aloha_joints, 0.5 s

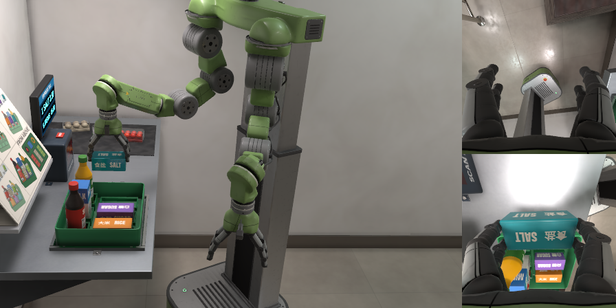R joints -3 -26 75 67 114 154 -38, 448 -180 146, 0 -1 -100, -91 42 0, 112, tips 19 -64 148, 18 64 148, -18 64 148, -18 -63 148. L joints 50 -24 71 65 120 147 -148, 323 488 126, 0 0 -100, 79 -62 0, 126, tips 18 74 147, 18 -74 147, -18 -74 147, -18 74 147. Torso joints 755. Base. Camera 976 1384 968, -50 -75 -44, -85 52 8
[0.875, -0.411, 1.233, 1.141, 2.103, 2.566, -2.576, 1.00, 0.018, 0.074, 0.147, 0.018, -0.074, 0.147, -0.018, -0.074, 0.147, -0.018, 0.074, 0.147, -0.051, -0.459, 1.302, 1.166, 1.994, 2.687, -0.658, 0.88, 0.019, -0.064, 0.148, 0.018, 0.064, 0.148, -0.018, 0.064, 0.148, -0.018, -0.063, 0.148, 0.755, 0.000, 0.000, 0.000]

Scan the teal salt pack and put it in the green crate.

[0.875, -0.412, 1.233, 1.141, 2.103, 2.566, -2.576, 1.00, 0.018, 0.074, 0.147, 0.018, -0.074, 0.147, -0.018, -0.074, 0.147, -0.018, 0.074, 0.147, -0.308, -0.291, 1.069, 1.218, 2.035, 2.655, -0.358, 0.77, 0.018, -0.033, 0.149, 0.018, 0.017, 0.148, -0.018, 0.017, 0.148, -0.018, -0.016, 0.147, 0.755, 0.000, 0.000, 0.000]
